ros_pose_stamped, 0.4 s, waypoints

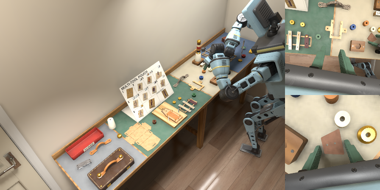R 455 47 817, 28 20 -94, 57 -82 -1, 58. L 448 350 1073, 34 -11 -93, -33 -95 0, 33. Base. Camera -64 1762 2213, 46 -56 -68, -83 -55 -11
right_pose: {position: {x: 0.4548, y: 0.0472, z: 0.8169}, orientation: {x: -0.941, y: -0.292, z: -0.164, w: 0.055}}
right_gripper: {position: 0.0581}
left_pose: {position: {x: 0.4479, y: 0.3497, z: 1.0730}, orientation: {x: 0.970, y: -0.163, z: 0.178, w: 0.029}}
left_gripper: {position: 0.0331}
base: {forward: 0.0000, left: 0.0000, turn_left: 0.000}

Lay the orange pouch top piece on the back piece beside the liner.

right_pose: {position: {x: 0.4549, y: 0.0472, z: 0.8169}, orientation: {x: -0.939, y: -0.296, z: -0.164, w: 0.056}}
right_gripper: {position: 0.0441}
left_pose: {position: {x: 0.4479, y: 0.3497, z: 1.0729}, orientation: {x: 0.970, y: -0.163, z: 0.178, w: 0.029}}
base: {forward: 0.0000, left: 0.0002, turn_left: 0.000}
